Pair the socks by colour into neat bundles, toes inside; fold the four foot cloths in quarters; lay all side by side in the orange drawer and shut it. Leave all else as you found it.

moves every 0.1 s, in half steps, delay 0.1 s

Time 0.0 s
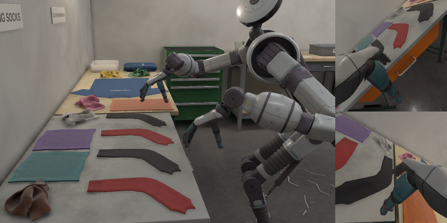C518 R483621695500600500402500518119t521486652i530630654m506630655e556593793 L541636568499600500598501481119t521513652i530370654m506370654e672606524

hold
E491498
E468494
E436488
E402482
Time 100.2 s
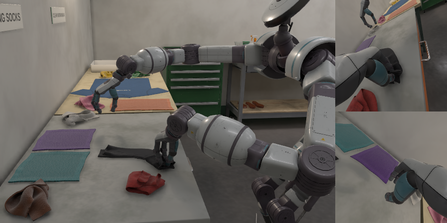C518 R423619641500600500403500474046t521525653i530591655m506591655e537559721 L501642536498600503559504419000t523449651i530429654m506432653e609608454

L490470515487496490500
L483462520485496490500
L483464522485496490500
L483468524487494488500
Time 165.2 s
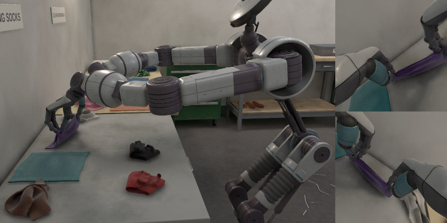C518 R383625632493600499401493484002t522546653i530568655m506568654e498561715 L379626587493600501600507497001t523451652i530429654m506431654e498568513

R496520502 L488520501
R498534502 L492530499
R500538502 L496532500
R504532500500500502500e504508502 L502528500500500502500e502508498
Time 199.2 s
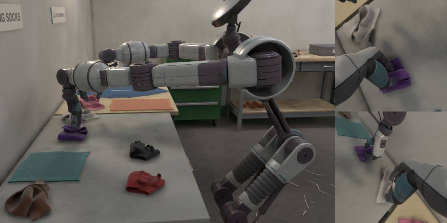C518 R395615684500600500420500440050t521523653i530593654m506593654e516556751 L388636617510578438512437423024t521464653i530421655m506420655e477564574

L500498504508500501500t500501500i500499500m499500500
L498498514512500501500t500503500i500496500m500497500
L497498524516500502500t501501500i500499500m500499500
L494496530518500502500t501504500i500495500m500495500
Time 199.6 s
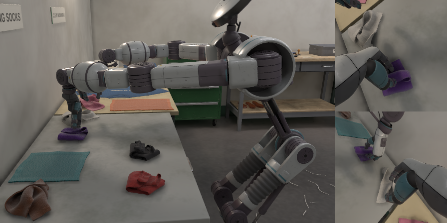C518 R395615684500600500420500440050t521523653i530593654m506593654e516556751 L388636620509583445513444418029t521467653i530417655m506417655e476564569

L494494535520500502500t500501500i500499500m500499500
L494494534522500503500t500504500i500496500m500497500
L494494530524500503500t500504500i500497500m500497500
L496490518522500505500
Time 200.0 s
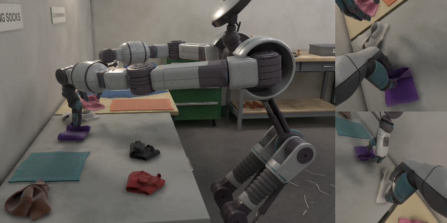C518 R395615684500600500420500440050t521523653i530593654m506593654e516556751 L387635628507591458514458411037t521470653i530413655m506414655e475565566

L499484508520500504500
L500470502520500502500
L500456502520500502500e493490445
L500450500518500502500e492478449
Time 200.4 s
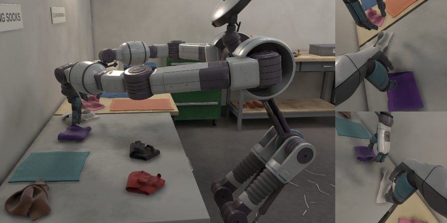C518 R395615684500600500420500440050t521523653i530593654m506593654e516556751 L386629630504596471515471405040t521472653i530412655m506412655e474565554

L500452496518498502500e492480449
L500462486516496502500e497486441
L501472472512492501500t500501500i500499500m500499500e498492435
L502480448512482501500e501500409
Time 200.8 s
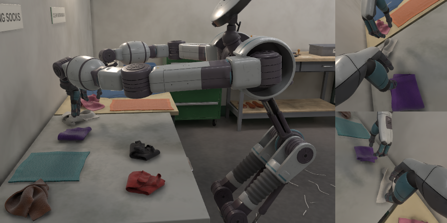C518 R395615684500600499420500440050t521523653i530593654m506593654e516556751 L386620628503598482518482403040t521472653i530412655m506412655e473562542

L503482424512474501500e510506382
L504482402510468501500t500502500i500498500m500498500e520506369
L505484392510466501500t500501500i500499500m500499500e526500368
L505488390508464503500t500502500i500498500m500498500
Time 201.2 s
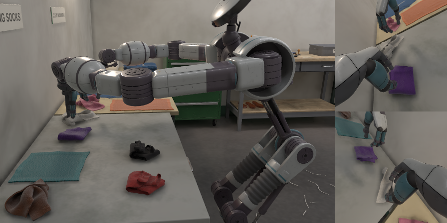C518 R395615684500600499420500440050t521523653i530593654m506593654e516556751 L387616609504599490540489409043t521474653i530410655m506410655e477562515

L505492392506464503500
L504496402506466503500
L503498410506468503500e537496414
L500500415504470502500e535492426
